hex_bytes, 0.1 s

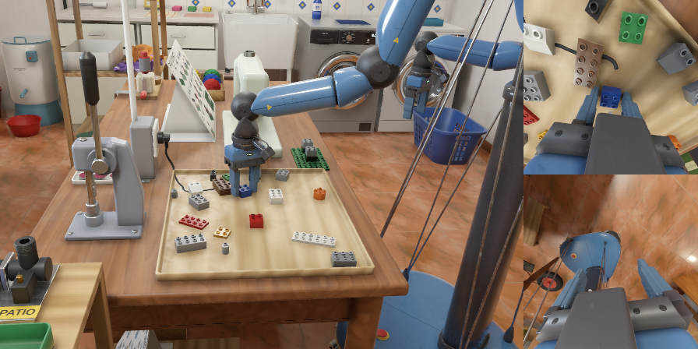R 527 472 1511, 0 100 0, 65 0 76, 94. L -26 570 1102, 0 100 0, 87 0 49, 44. Base. Camera 1353, 2 43 90, 100 -4 0

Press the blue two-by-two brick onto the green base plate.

800800800800800800000800800800800800800CA8800800800
